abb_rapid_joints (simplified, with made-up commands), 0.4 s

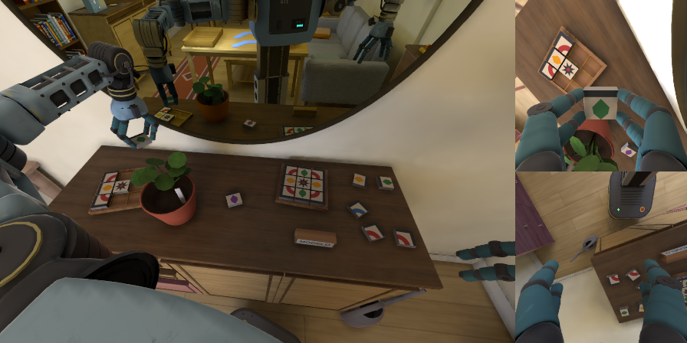R joints -12 113 19 127 -69 81 132, 364 -303 231, 0 0 -100, 0 100 0, 112, tips 19 -66 131, 19 66 131, -19 66 131, -19 -66 131. L joints 86 86 -83 82 -95 100 -20, 392 577 177, -12 7 -99, 96 -24 -14, 42, tips 19 28 131, 19 -30 131, -19 -29 131, -19 29 131. Torso joints 802. Base. Head 26 50. Camera 122 35 588, 58 29 -77, 44 -90 0
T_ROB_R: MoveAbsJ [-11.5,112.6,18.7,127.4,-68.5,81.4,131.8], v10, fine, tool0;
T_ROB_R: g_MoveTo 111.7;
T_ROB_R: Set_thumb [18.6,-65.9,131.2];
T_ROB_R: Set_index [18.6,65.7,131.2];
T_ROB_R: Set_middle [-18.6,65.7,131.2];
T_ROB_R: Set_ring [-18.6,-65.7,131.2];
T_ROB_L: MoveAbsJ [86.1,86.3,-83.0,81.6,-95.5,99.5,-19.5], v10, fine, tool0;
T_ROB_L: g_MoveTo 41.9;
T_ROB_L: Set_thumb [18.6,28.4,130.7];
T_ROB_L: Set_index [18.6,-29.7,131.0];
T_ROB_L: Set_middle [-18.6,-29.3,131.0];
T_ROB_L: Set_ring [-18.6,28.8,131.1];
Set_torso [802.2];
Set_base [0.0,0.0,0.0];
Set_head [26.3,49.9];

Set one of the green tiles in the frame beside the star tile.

T_ROB_R: MoveAbsJ [-11.8,112.8,18.8,127.2,-68.5,81.3,131.7], v10, fine, tool0;
T_ROB_L: MoveAbsJ [76.7,92.2,-89.3,72.6,-94.6,84.7,-70.4], v300, fine, tool0;
T_ROB_L: g_MoveTo 27.0;
T_ROB_L: Set_thumb [18.6,18.0,128.8];
T_ROB_L: Set_index [18.6,-13.0,127.2];
T_ROB_L: Set_middle [-18.6,-12.8,127.1];
T_ROB_L: Set_ring [-18.6,13.1,127.3];
